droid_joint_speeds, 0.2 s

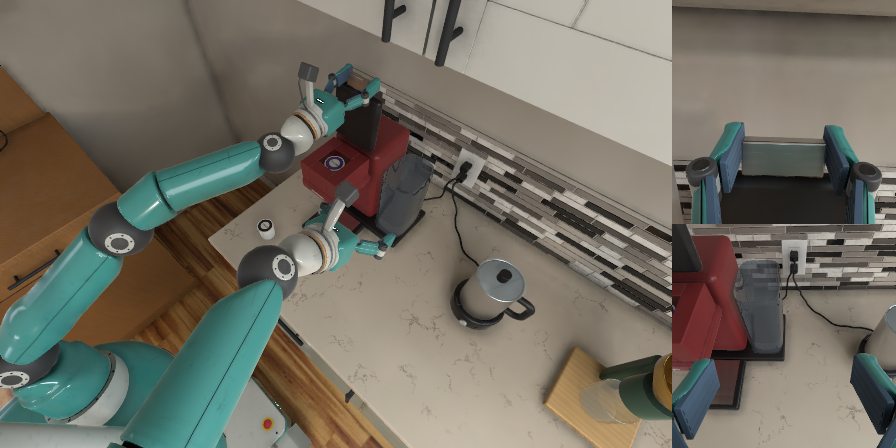R joints -20 16 95 113 -27 57, 642 -141 345, 86 4 -50, 5 -100 0, 96. L joints -21 58 37 56 -22 104, 842 50 440, 99 0 14, 0 -100 0, 60. Torso joints 581. Camera 386 -327 822, 38 39 -84, 69 -72 -2

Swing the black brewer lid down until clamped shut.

[0.00, 0.00, 0.00, -0.01, 0.00, 0.01, 0.00, 0.00, -0.12, 0.27, -0.34, -0.10, 0.36, 0.41, 0.000]
